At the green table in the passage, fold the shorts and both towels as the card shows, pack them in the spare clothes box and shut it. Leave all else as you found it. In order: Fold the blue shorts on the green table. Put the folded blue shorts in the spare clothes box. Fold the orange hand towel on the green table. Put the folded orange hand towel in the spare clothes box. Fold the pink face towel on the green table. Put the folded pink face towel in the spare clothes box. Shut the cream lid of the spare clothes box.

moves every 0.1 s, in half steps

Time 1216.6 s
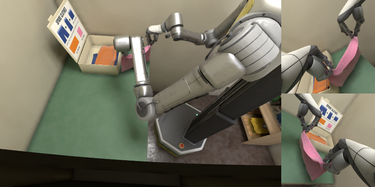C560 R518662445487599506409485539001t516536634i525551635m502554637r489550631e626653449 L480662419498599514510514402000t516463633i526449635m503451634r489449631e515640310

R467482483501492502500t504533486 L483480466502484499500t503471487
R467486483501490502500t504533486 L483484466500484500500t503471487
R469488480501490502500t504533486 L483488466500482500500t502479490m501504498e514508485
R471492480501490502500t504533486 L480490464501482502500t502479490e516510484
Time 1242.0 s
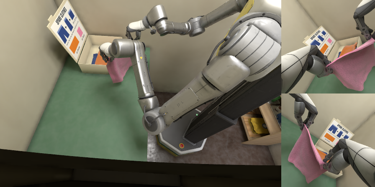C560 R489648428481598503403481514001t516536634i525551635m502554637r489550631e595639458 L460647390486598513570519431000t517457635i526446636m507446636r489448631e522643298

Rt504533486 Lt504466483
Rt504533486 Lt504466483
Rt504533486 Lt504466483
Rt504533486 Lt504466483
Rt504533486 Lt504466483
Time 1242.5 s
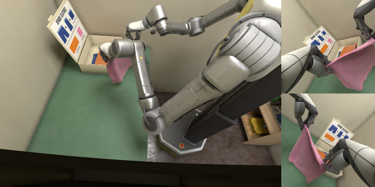C560 R489648428481598503403481514001t516536634i525551635m502554637r489550631e595639458 L460647390486598513570519431000t517457635i526446636m507446636r489448631e522643298

R503502501t504533486 L503500501t504466483
R501510502t504533486 L501510502t504466483
R499518504t504533486 L499518504t504466483
R499522504t504533486 L499520504t504466483
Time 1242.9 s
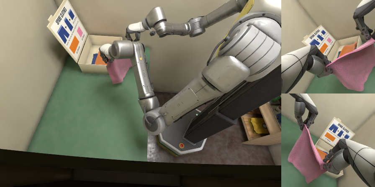C560 R488651429482598503403481514001t516536634i525551635m502554637r489550631e596640458 L459650390486598513570519431000t517457635i526446636m507446636r489448631e523643298

R499522504t504533486 L499520503502500499500t504466483
R501520504t504533486 L501520502t504466483
R503520501t504533486 L503520501t504466483
R504520501t504533486 L503520501t504466483
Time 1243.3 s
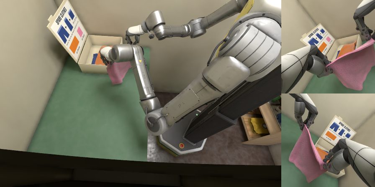C560 R487656429482598503403481514001t516536634i525551635m502554637r489550631e598641457 L459655391487598513570519431000t517457635i526446636m507446636r489448631e525645298

R504520501501502502500t504533486 L502520499t504466483
R506520498t504533486 L506518498501500502500t504466483
R511520495t504533486 L509518495t504466483
R518518490t504533486 L516518491503500501500t504466483
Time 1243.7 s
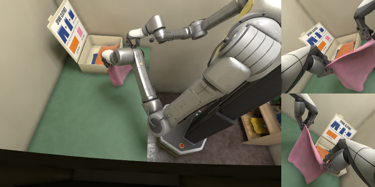C560 R489661428481598503403481515001t516536634i525551635m502554637r489550631e600643456 L460659390486598514570520431000t517457635i526446636m507446636r489448631e528646297

R521516487501500502500t504533486 L521516485t504466483
R522516485t504533486e520510498 L524516484t504466483
R525518486501498502500t504533486 L524518484501502502500t504466483
R523518487t504533486 L521518485t504466483
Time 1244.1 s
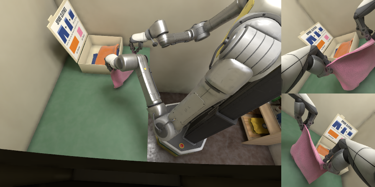C560 R493665425480598503403479514001t516536634i525551635m502554637r489550631e605645454 L464664387485598515569521431000t517457635i526446636m507446636r489448631e534648293

R521518487501500502500t504533486 L519518488501500502500t504466483
R521520487t504533486 L521520487t504466483
R521520487t504533486 L521518485t504466483
R521520487t504533486 L522518485t504466483
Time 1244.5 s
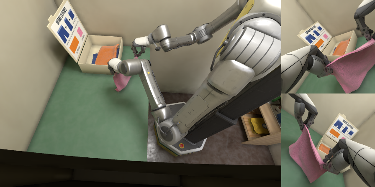C560 R497669422479598504403479515001t516536634i525551635m502554637r489550631e609648452 L468668384485598515569522431000t517457635i526446636m507446636r489448631e540649290

R521518487501500502500t504533486 L522518485503500501500t504466483
R523520487t504533486 L521518487t504466483
R523518487t504533486 L521520487t504466483
R521520487t504533486 L521520487t504466483
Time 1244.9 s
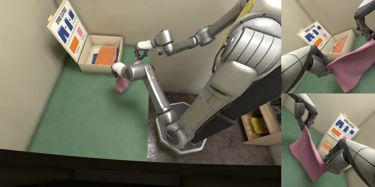C560 R501674419478598504404478515001t516536634i525551635m502554637r489550631e614650449 L473673381484597516569523431000t517457635i526446635m507446636r489448631e547650287

R519520488t504533486 L521520485t504466483
R521520487t504533486 L519518486t504466483
R521518487t504533486 L519518488t504466483
R519518488t504533486 L519518488t504466483
